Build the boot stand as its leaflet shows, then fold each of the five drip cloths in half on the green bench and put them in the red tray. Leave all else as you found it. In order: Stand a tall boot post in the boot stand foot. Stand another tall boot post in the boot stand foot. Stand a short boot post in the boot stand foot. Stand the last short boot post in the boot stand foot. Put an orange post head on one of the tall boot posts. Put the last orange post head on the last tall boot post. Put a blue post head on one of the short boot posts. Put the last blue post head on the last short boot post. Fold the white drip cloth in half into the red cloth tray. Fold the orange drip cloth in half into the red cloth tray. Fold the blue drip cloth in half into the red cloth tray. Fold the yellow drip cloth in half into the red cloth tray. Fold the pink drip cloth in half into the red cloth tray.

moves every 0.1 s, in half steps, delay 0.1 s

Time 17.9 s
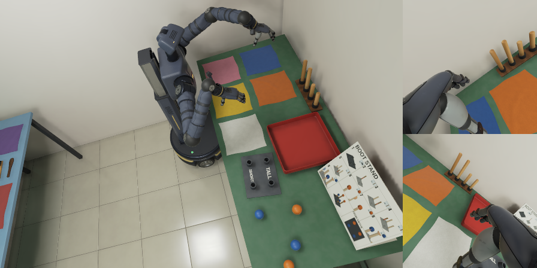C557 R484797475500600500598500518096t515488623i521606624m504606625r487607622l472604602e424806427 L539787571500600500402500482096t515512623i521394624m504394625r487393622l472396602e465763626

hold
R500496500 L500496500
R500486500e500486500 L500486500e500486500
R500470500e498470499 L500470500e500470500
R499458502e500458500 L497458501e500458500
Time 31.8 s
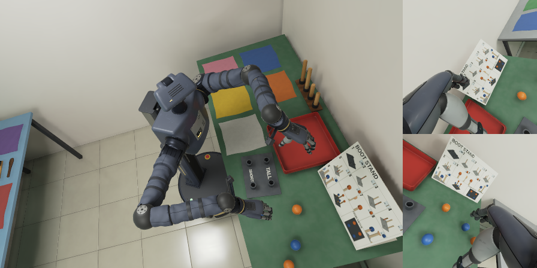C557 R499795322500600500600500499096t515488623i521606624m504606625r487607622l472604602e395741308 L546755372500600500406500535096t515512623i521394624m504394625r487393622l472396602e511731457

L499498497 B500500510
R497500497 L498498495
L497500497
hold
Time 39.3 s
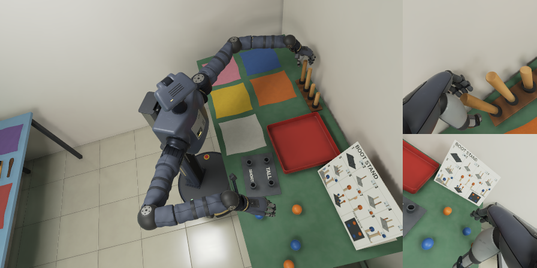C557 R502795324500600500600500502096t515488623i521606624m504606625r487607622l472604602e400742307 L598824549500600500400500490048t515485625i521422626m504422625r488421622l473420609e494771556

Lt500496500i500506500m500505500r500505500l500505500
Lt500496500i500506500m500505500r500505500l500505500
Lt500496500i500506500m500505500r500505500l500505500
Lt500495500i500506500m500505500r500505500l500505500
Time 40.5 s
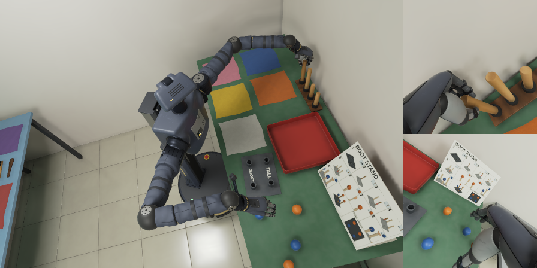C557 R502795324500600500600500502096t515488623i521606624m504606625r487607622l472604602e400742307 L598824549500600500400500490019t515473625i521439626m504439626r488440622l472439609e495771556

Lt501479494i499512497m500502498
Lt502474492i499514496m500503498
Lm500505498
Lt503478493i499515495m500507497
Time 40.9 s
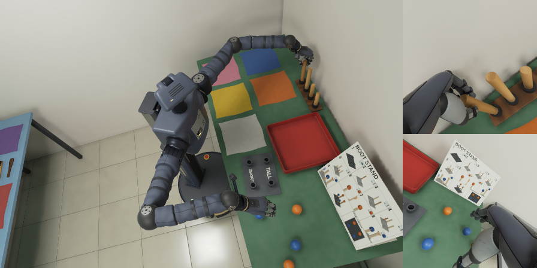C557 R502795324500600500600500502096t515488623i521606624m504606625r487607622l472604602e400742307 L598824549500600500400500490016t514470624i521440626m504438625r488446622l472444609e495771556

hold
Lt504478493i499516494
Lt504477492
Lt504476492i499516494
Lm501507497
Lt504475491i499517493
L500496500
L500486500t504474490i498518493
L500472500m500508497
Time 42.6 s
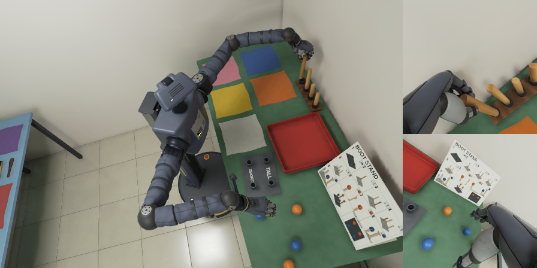C557 R503795324500600500600500502096t515488623i521606624m504606625r487607622l472604602e400742307 L595807543501600500400501494015t515469624i520439626m503439625r488446622l472444609e491768558

L455500417499514502500e486496508
L455500417499516502500e489494507
L453500416500516500500
L452500418500516500500
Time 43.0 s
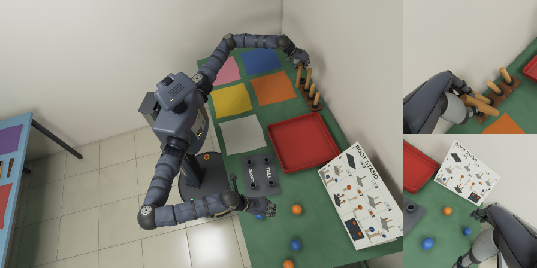C557 R502795324500600500600500502096t515488623i521606624m504606625r487607622l472604602e400741307 L584806523500600500400500506015t515469624i520439626m503439625r488446622l472444609e488767560

L454498418499514502500
L455498417499514502500t503472489i500521492
L455500417499516502500
L455500417500516500500
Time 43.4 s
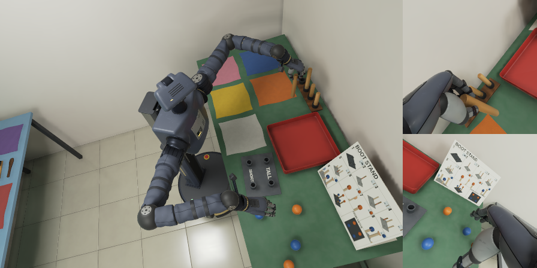C557 R502795324500600500600500502096t515488623i521606624m504606625r487607622l472604602e400741307 L574806505500600500401500517015t515469624i519439626m503439625r488446622l472444609e488767560

L455498417500516500500
L452498418499514502500
L452500418499514502500e524488481
L455500417498516499500e524484481
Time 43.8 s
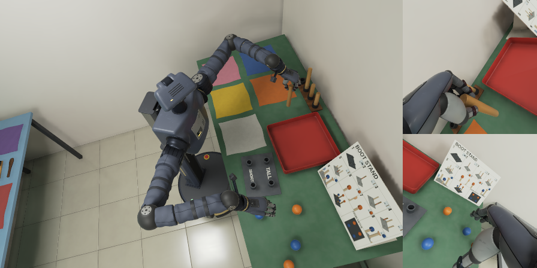C557 R502795324500600500600500502096t515488623i521606624m504606625r487607622l472604602e400741307 L564806487500600501404500528015t514469624i519439626m503439625r488446622l472444609e492767558

L455498417498516499500
L454498418499514502500
L454500418499514502500
L455500417500516500500
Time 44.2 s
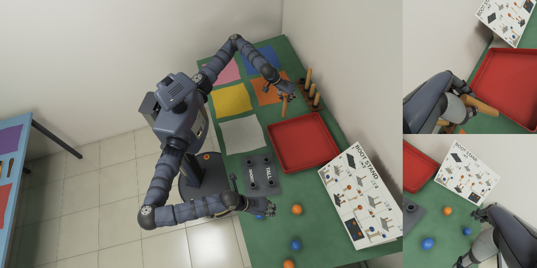C557 R502795324500600500600500502096t515488623i521606624m504606625r487607622l472604602e400741307 L554806470500600500408500538015t514469624i519439626m503439625r488446622l472444609e498764553

L455498417500516500500i500522490
L454498418500514500500
L454498418500514500500e541480447
L452500418499516502500
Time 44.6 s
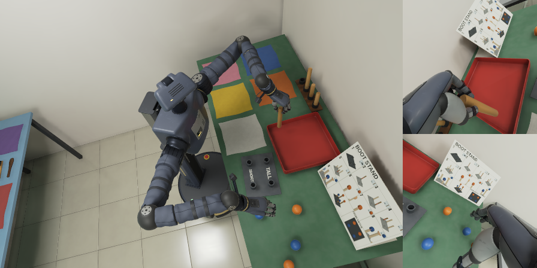C557 R502795324500600500600500502096t515488623i521606624m504606625r487607622l472604602e400741307 L545806452500600500412500548015t515470624i515440626m503439625r488446622l472444609e507762543

L453498416497516501500
L455500417498516499500
L454498418500514500500t501472489
L454498418500514500500
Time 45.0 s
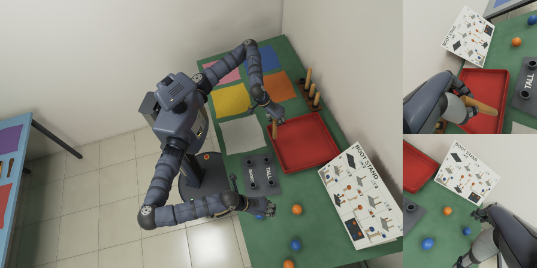C557 R502795324500600500600500502096t515488623i521606624m504606625r487607622l472604602e400741307 L535806434500600500419500558015t515470624i516440625m503439625r488446622l472444609e516758530

L455500421500514500500e527482423
L459502427500514500500
L463504435500512500500
L472512451498508499500
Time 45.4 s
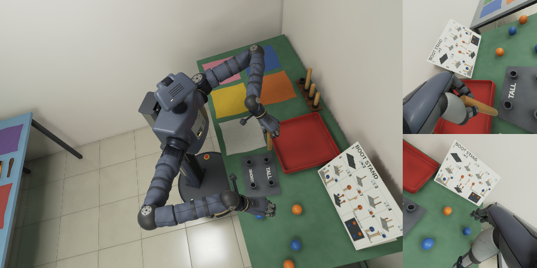C557 R502795324500600500600500502096t515488623i521606624m504606625r487607622l472604602e400742307 L525806417500600500425500566015t514470624i516440625m503439625r488446622l472444609e522755513

L482526470498506499500
L491532484t500472490i504522491
L496528494
L498518499
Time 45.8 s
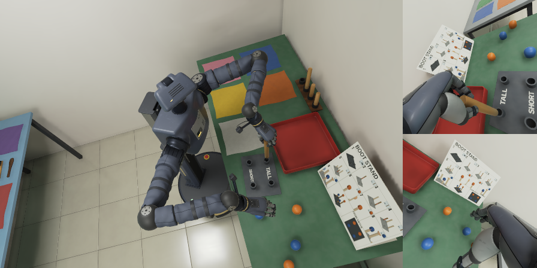C557 R502795324500600500600500502096t515488623i521606624m504606625r487607622l472604602e400742307 L521811409500600500428500570015t514470624i516440625m503439625r488446622l472444609e525757505

hold
Lt504472489i501517493m501510496
Lt507472489i501514494m501511495
hold
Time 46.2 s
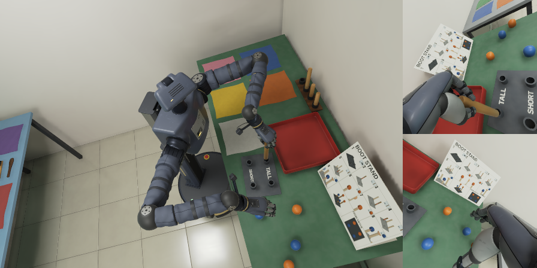C557 R502795324500600500600500502096t515488623i521606624m504606625r487607622l472604602e400742307 L521813409500600500428500570013t509469624i519446624m503437626r488446622l472444609e525758505

L500502500t508473490i500510496m502516493r500503499l500502500
L500504500t507476491i500504499m502520492r500504499
L499506497501500498500t506478492i500501500m503522491r500504499
L498508495
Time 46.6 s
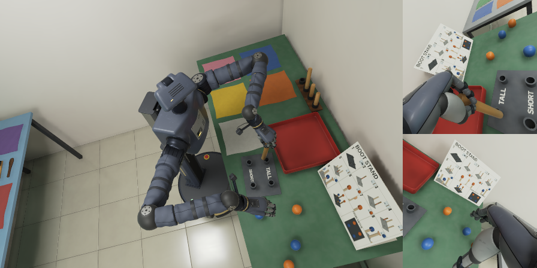C557 R502795324500600500600500502096t515488623i521606624m504606625r487607622l472604602e400742307 L521813409500600500428500570005t512464623i521455621m502433627r487447622l472445609e525759504

L495510496499500497500m503524490l500501500
L497510497499500497500
L497508497i499505498m500523490r500499501
L498510499
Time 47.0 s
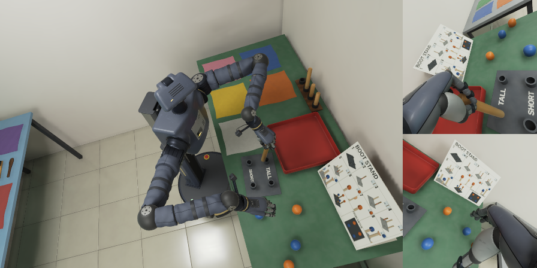C557 R502795324500600500600500502096t515488623i521606624m504606625r487607622l472604602e400742307 L520815408502600499428502570004t514463623i521455621m504433628r487449621l472446609e525760503

L500512500
L500512500i499506498m504522490r500501500l500501500
L499516502
L500500500500500500500
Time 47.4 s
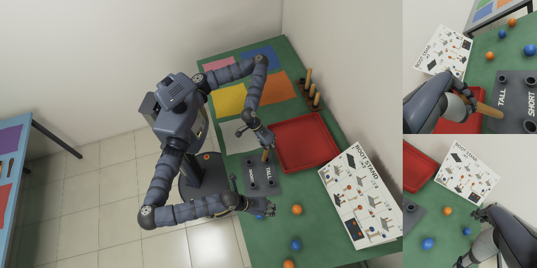C557 R502795324500600500600500502096t515488623i521606624m504606625r487607622l472604602e400742307 L520817407503600499428503570004t514463623i520455621m502434627r487448622l472447609e526761503

L502496501
hold
hold
hold
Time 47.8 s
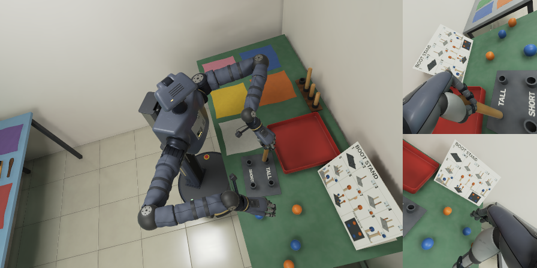C557 R503795324500600500600500502096t515488623i521606624m504606625r487607622l472604602e400742307 L521817407503600499428503570003t514464624i519456622m506435627r487448622l472448609e526761503

hold
L499496502
L499494502t505477492i500506497m498521490r501503499
L497492501501500498500
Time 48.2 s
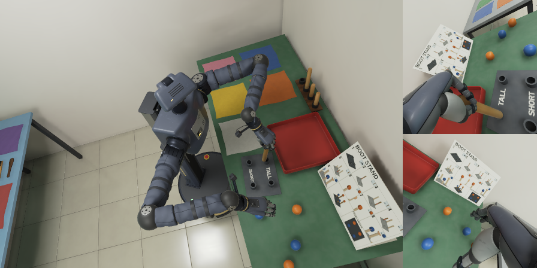C557 R502795324500600500600500502096t515488623i521606624m504606625r487607622l472604602e400742307 L520816408503600499428503570003t514464624i519456622m506435627r487448622l472448609e526760503

L496494500501500496500
L496498500500500494500t504476490i500507496m503521490l500501500
L496500500501500492500
L496500500501500492500
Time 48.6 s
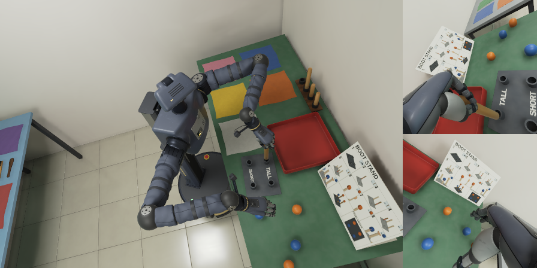C557 R502795324500600500600500502096t515488623i521606624m504606625r487607622l472604602e400742307 L520815408506600499428505570003t514464624i519456622m503436627r487450622l472448609e526760502

L496500500501500492500t504470487i501505498m500520491r501501500
L496502500500500494500i501505498m499517492
L496502500500500494500
L496500499t504471487i501508496r501503499l501501500
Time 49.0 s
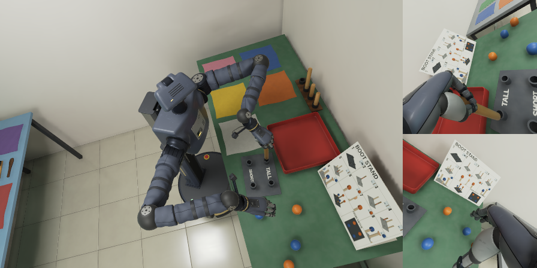C557 R502795324500600500600500502096t515488623i521606624m504606625r487607622l472604602e400742307 L519816408511599500429508570002t515464624i519455622m504438627r486447623l472449609e526759501

L498500499501500496500m501518491
hold
hold
hold
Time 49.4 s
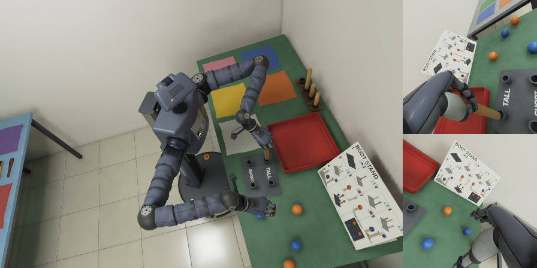C557 R502795324500600500600500502096t515488623i521606624m504606625r487607622l472604602e400742307 L519816408514599501429509570002t516464624i520455622m505438626r486448623l473449609e526759499

L500498500499500502500
L501498498499500504500
L503500499498500506500
L503500499496500505500t502472487i499508496m500518491r501503499
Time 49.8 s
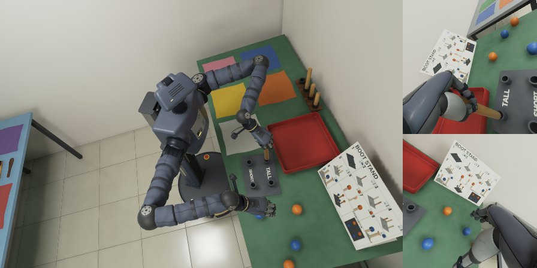C557 R502795324500600500600500502096t515488623i521606624m504606625r487607622l472604602e400742307 L519816407512599500429509570002t516464624i521455622m505438626r486448623l473449609e526759500

L503500499496500505500
hold
L503502499499500502500
L500500500
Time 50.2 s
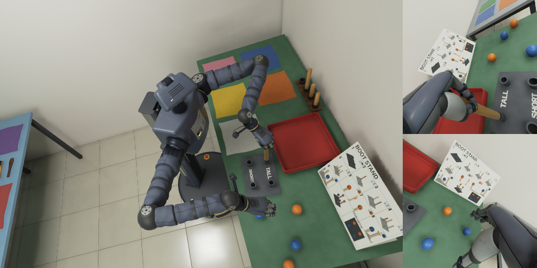C557 R502795324500600500600500502096t515488623i521606624m504606625r487607622l472604602e400742307 L519816407509600498429508570002t516463624i519455623m504438626r486449623l473449609e526760501

L500500500t501472488
hold
hold
Lt500472488r501504498
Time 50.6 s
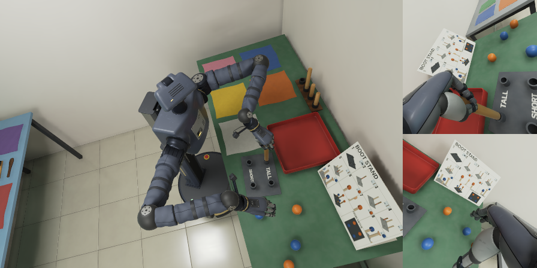C557 R502795324500600500600500502096t515488623i521606624m504606625r487607622l472604602e400742307 L520816407509600498429508570002t515464624i519455623m503438626r486449623l473449609e526760501

hold
hold
L500500500
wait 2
L500500500499500502500
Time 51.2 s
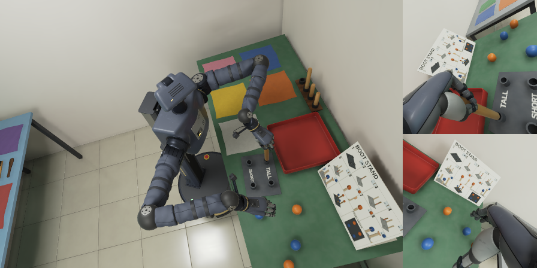C557 R502795324500600500600500502096t515488623i521606624m504606625r487607622l472604602e400742307 L520816407509600498429508570002t515464624i519455623m503438626r486449622l473449609e526760501

hold
L500498500499500502500t499472488i500509496m501519491
L500498500499500502500
hold
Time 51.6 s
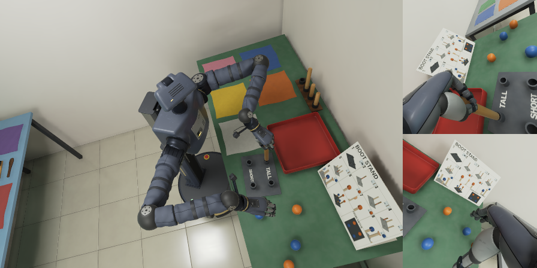C557 R502795324500600500600500502096t515488623i521606624m504606625r487607622l472604602e400742307 L520816407507600497429507570002t515464624i518455623m502439626r486450622l473449609e526761502

hold
L498500499t504469486i501509496m504513496r502504499l500501500
L497500497
L494500493
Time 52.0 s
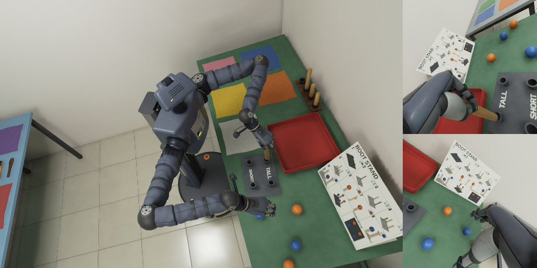C557 R502795324500600500600500502096t515488623i521606624m504606625r487607622l472604602e400742307 L519816407507600497428507569000t516463625i522455623m502440627r486449623l473450609e526761502

L493502491t502470486m502514494l500501500
L496506494i495509496
L498510499
L500510500
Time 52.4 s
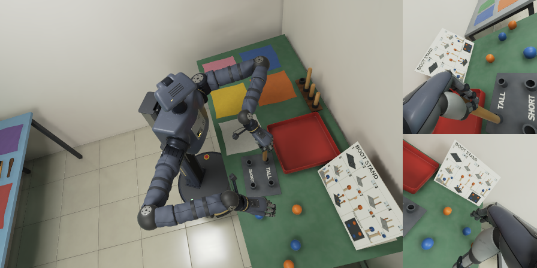C557 R502795324500600500600500502096t515488623i521606624m504606625r487607622l472604602e400742307 L518817405507600497428507569000t517459623i526454624m504444626r487450623l473451609e526761500

L500512500t503481490i494509495m501507497r501502498l500496500
L500512500t503484491
L500512500t504484492i496510495
Li499512494
